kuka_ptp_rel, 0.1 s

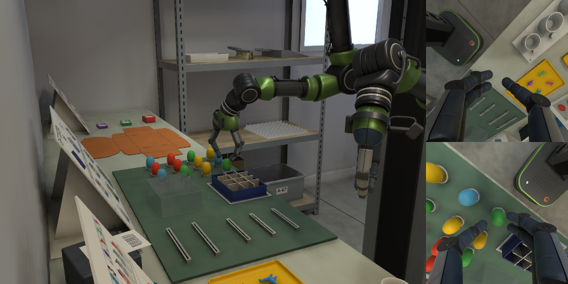R joints 9 -19 113 -28 -64 -134, 381 -313 872, 0 0 -100, -66 75 0, 33, tips 0 -26 145, 12 24 146, -12 24 147. L joints 6 -19 131 -21 -78 -148, 378 290 981, 0 0 -100, 77 64 0, 16, tips 0 17 146, 12 -16 146, -12 -16 146. Torso joints 736. Base. Camera 905 803 1266, -38 -88 -27, -92 40 -2

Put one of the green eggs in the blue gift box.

R: PTP_REL {A1 -0.04, A2 0.01, A3 -0.54, A4 -0.14, A5 0.45, A6 0.31}
R: GRIP(31.6)
R: SET_thumb({thumb_x 0.0, thumb_y 2.1, thumb_z 0.1})
R: SET_index({index_x 0.0, index_y -1.7, index_z 0.1})
R: SET_middle({middle_x 0.0, middle_y -3.0, middle_z 0.1})
L: GRIP(15.4)
